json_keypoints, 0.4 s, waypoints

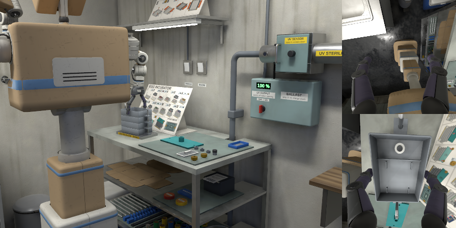R 369 -502 144, 14 3 -99, 23 -97 0, 113, tips 0 -66 146, 0 63 147. L 431 124 398, 1 0 -100, -1 -100 0, 126, tips 0 75 146, 0 -74 147. Base. Camera -1263 429 458, 80 -58 -18, -59 -81 -1
{"right": {"points": [351.4, -505.4, 263.0, 353.7, -437.1, 144.2, 383.6, -566.3, 144.5], "thumb": [0.0, -65.7, 146.0], "index": [0.0, 63.5, 147.1]}, "left": {"points": [430.2, 124.2, 518.0, 430.1, 50.8, 398.2, 431.7, 196.9, 397.8], "thumb": [0.0, 74.5, 146.0], "index": [0.0, -74.1, 146.5]}, "base": [0.0, 0.0, 0.000]}

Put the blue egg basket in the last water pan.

{"right": {"points": [352.6, -504.1, 269.6, 353.4, -433.2, 150.3, 385.1, -569.2, 151.3], "thumb": [0.0, -68.7, 145.9], "index": [0.0, 67.8, 146.2]}, "left": {"points": [429.4, 124.5, 517.9, 430.1, 50.8, 398.4, 431.5, 196.9, 397.5]}, "base": [0.4, 0.0, 0.000]}
